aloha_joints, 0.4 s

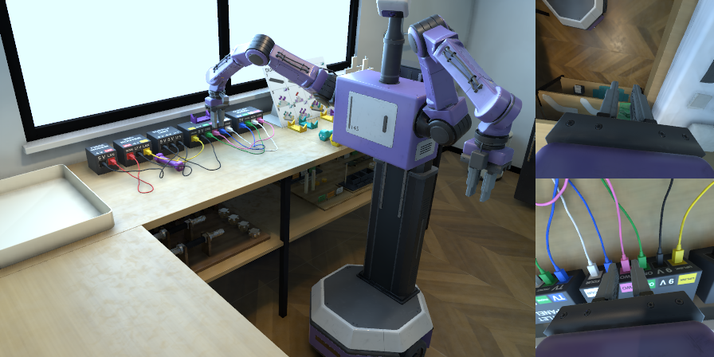R joints 130 31 -69 84 63 -67 13, 256 -721 94, 0 -3 -100, 100 1 0, 25. L joints 160 -14 -57 114 49 -81 -41, 330 486 277, 0 0 -100, 0 100 0, 24. Torso joints 681. Base. Camera 1338 915 801, -57 -69 -45, -77 64 0
[2.800, -0.238, -0.995, 1.985, 0.851, -1.422, -0.722, 0.25, 2.266, 0.535, -1.202, 1.469, 1.103, -1.164, 0.231, 0.26, 0.681, 0.000, 0.000, 0.000]

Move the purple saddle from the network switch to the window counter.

[2.802, -0.243, -0.994, 1.987, 0.852, -1.424, -0.720, 0.25, 2.358, 0.648, -1.294, 1.200, 1.059, -1.426, 0.403, 0.26, 0.681, 0.000, 0.000, 0.000]
